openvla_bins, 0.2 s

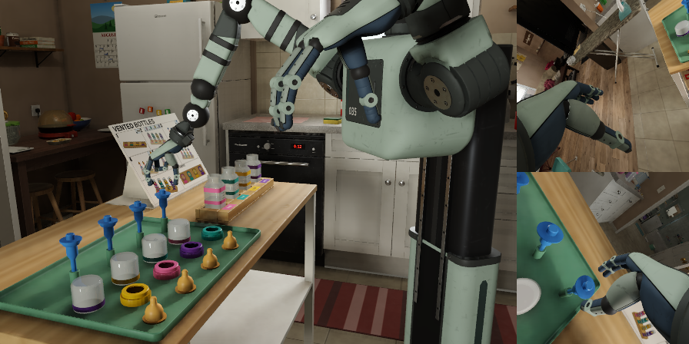R -255 24 1218, 2 98 22, -99 0 11, 55, tips 13 5 104, 20 73 106, 6 73 106, -8 34 56. L 68 -55 445, 2 97 23, 96 -7 26, 81, tips 13 10 103, 18 -89 104, 3 -90 105, -11 -90 102. Base. Camera 442, -1 -97 -23

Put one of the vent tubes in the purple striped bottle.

126 129 126 128 128 128 176 128 128 128 128 128 128 128 128 128 128 128 128 128 128 128 128 128 128 255 128 128 128 128 128 128 128 128 128 128 128 128 128 128 128
